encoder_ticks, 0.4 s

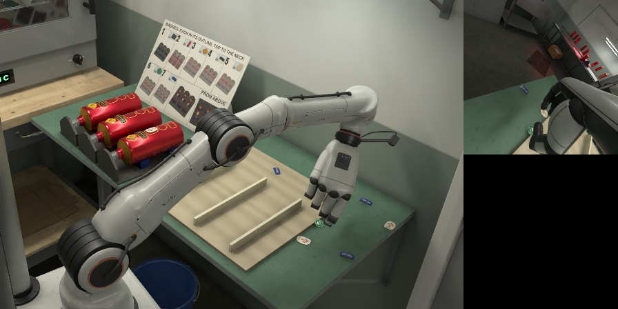R joints 2 51 48 -74 145 78, 670 -83 59, -4 16 -99, -79 -61 -6, 20, tips 24 37 155, 24 96 157, 8 62 106, -15 57 93, -30 55 84. Torso joints 467. Base. Camera -243 -779 949, 53 65 -55, 80 -60 7
2073,2634,2590,1211,3696,2932,20,24,37,155,24,96,157,8,62,106,-15,57,93,-30,55,84,467,0,0,2048

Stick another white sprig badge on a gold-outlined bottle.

2048,2627,2610,1253,3383,2860,20,24,38,155,24,96,157,8,62,106,-15,57,94,-29,56,84,467,0,0,2048
